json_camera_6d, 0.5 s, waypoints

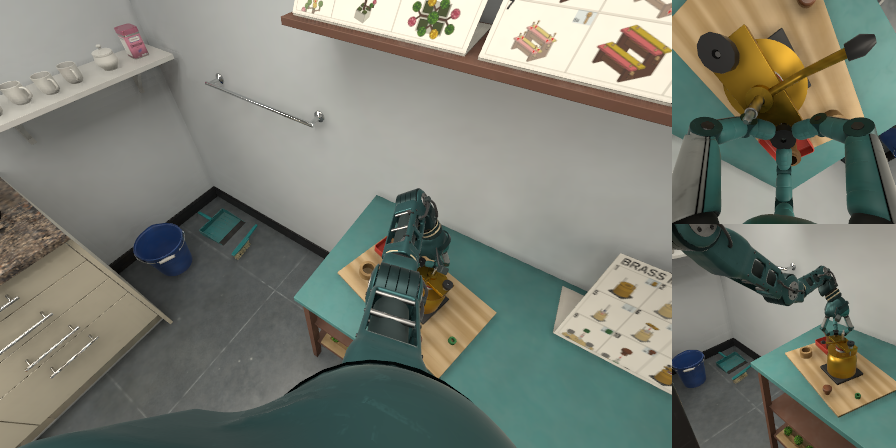R 250 117 861, 0 62 79, -93 -29 24, 23, tips 0 -20 135, 16 9 135, -18 10 135. Base. Camera 918, 0 -62 -78
{"arm": {"position": [0.250, 0.117, 0.861], "rotation": [-0.377, 0.729, -0.572, -0.926, -0.294, 0.237], "gripper": 0.023, "thumb": [0.000, -0.020, 0.135], "index": [0.016, 0.009, 0.135], "middle": [-0.018, 0.010, 0.135]}, "base": [0.000, 0.000, 0.000]}

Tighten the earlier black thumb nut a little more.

{"arm": {"position": [0.250, 0.116, 0.862], "rotation": [-0.192, 0.772, -0.606, -0.981, -0.150, 0.120], "gripper": 0.029, "thumb": [0.000, -0.023, 0.135], "index": [0.019, 0.011, 0.136], "middle": [-0.020, 0.012, 0.136]}, "base": [0.000, 0.000, 0.000]}
